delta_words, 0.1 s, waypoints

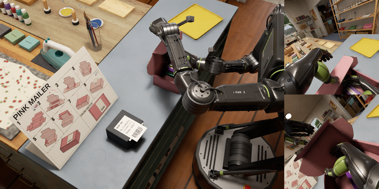R 117 990 971, -95 4 -31, -31 1 95, 52, tips 15 14 124, 21 81 125, 4 81 125, -13 81 122, -28 83 110. L 94 863 1010, 17 92 35, 46 24 -86, 70, tips 12 -5 125, 21 -89 125, 4 -89 126, -12 -90 122, -27 -90 109. Base. Camera 1955, -1 79 61, 100 1 0

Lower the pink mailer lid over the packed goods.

R right 1 down 4 away 2 cw 1 tipleft 2 open 1i500500500m500500500l500501500 L left 10 up 17 away 6 tipaway 1 cw 1 close 1t502499500i500500500m500500500r500500500l500498500 B500500500
